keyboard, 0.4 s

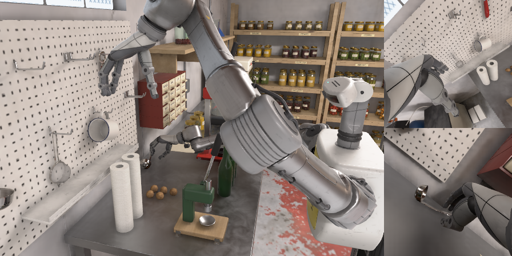R -184 669 1417, -49 87 4, -87 -50 8, 28, tips 15 28 134, 25 73 135, 6 73 135, -11 73 131. L -145 163 709, 0 100 0, 96 0 -28, 104, tips 9 10 133, 25 -112 135, 7 -113 135, -11 -113 131. Camera 710, 0 34 94, 100 -1 0

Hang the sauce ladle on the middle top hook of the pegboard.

R> a28 f16 w18 e2 l3 x1
